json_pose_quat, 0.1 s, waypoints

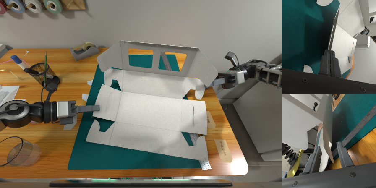R 437 -265 832, -22 96 -18, 74 4 -67, 36. L 332 169 817, 35 -80 -48, -28 -58 76, 0. Base. Head 0 54. Camera 113 0 1215, 58 0 -81, 0 -100 0
{"right": {"position": [0.437, -0.265, 0.832], "rotation": [0.611, -0.669, -0.381, -0.187], "gripper": 0.036}, "left": {"position": [0.332, 0.169, 0.817], "rotation": [0.456, 0.860, -0.043, 0.225], "gripper": 0.000}, "base": [0.000, 0.000, 0.000], "head": [-0.002, 0.951]}

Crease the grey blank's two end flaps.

{"right": {"position": [0.438, -0.273, 0.835], "rotation": [0.609, -0.669, -0.384, -0.186], "gripper": 0.042}, "left": {"rotation": [0.457, 0.861, -0.039, 0.221]}, "head": [0.003, 0.948]}
